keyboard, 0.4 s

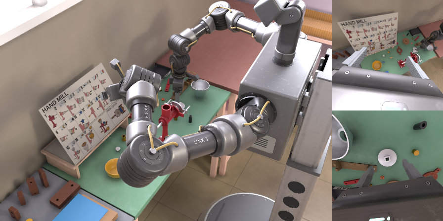R 64 1153 1447, 0 100 0, -17 0 -99, 80. L -155 791 1011, -32 66 68, 91 0 42, 110. Base. Camera 1908, 0 65 76, 100 0 0

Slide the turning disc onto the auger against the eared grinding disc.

R> d1 f14 e1 x40
